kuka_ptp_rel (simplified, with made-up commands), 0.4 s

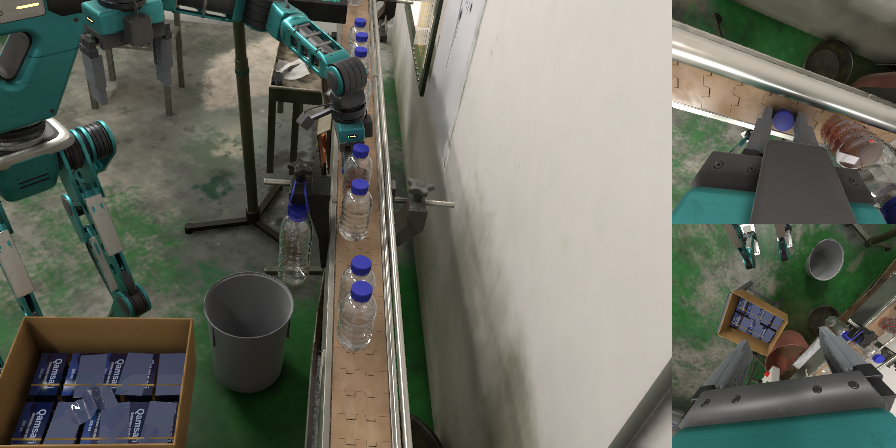R joints 120 1 -91 75 -61 96 -104, 404 67 1073, 0 0 -100, 0 100 0, 94. L joints 59 66 -62 79 71 -83 65, 484 484 795, 8 11 -99, 80 -60 0, 33. Torso joints 120. Camera 1184 -328 1535, -51 57 -64, 69 72 10

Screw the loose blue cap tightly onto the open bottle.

R: PTP_REL {A1 0.00, A2 0.03, A3 0.01, A4 0.06, A5 0.00, A6 -0.02, A7 0.03}
L: PTP_REL {A1 0.44, A2 0.50, A3 0.33, A4 0.99, A5 0.20, A6 -0.95, A7 0.34}
L: GRIP(0.0)
